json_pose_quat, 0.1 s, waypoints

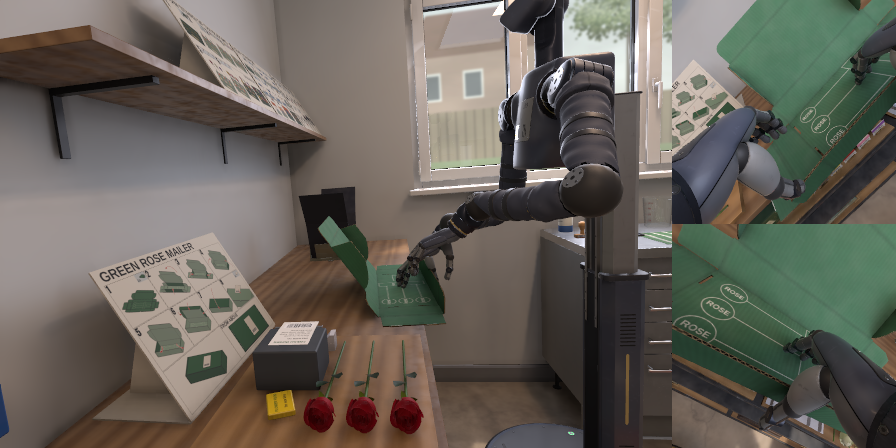R 428 -74 12, 4 9 -100, 100 2 4, 96, tips 15 -8 124, 21 101 126, 5 115 122, -12 103 121, -28 99 105. L 407 135 105, 14 -3 -99, -96 26 -14, 70, tips 15 -5 124, 21 -89 125, 4 -89 125, -13 -90 122, -27 -92 108. Base. Camera 498 1214 393, 15 -98 -13, -99 -14 -8
{"right": {"position": [0.428, -0.074, 0.012], "rotation": [0.016, -0.699, -0.713, -0.046], "gripper": 0.096, "thumb": [0.015, -0.008, 0.124], "index": [0.021, 0.101, 0.126], "middle": [0.005, 0.115, 0.122], "ring": [-0.012, 0.103, 0.121], "little": [-0.028, 0.099, 0.105]}, "left": {"position": [0.407, 0.135, 0.105], "rotation": [0.044, -0.607, 0.792, -0.056], "gripper": 0.070, "thumb": [0.015, -0.005, 0.124], "index": [0.021, -0.089, 0.125], "middle": [0.004, -0.089, 0.125], "ring": [-0.013, -0.090, 0.122], "little": [-0.027, -0.092, 0.108]}, "base": [0.000, 0.000, 0.000]}

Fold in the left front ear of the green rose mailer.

{"right": {"position": [0.421, -0.074, 0.001], "rotation": [0.033, -0.702, -0.711, -0.029], "gripper": 0.086, "thumb": [0.015, -0.007, 0.125], "index": [0.021, 0.101, 0.125], "middle": [0.004, 0.105, 0.125], "ring": [-0.013, 0.100, 0.121]}, "left": {"position": [0.399, 0.161, 0.059], "rotation": [0.051, -0.714, 0.696, -0.051], "thumb": [0.014, -0.004, 0.124], "little": [-0.028, -0.092, 0.108]}, "base": [0.001, 0.000, -0.001]}
